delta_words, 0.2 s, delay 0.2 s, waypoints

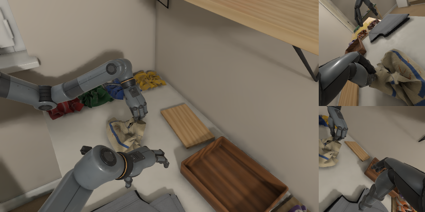R -30 574 382, 13 98 12, 73 -18 66, 96, tips 18 -13 122, 29 105 124, 6 107 124, -18 107 121. L -83 645 698, 7 100 1, -57 3 82, 0, tips 17 -43 121, 24 -56 125, 6 -55 124, -13 -50 121. Camera 740, 2 64 77, 100 -3 0

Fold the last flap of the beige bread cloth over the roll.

R left 1 tipaway 0t500500501i500501500m500500500r500500500 L left 26 up 18 near 12 ccw 1 tipright 1 open 1t502487494i499511496m500503498r500500500
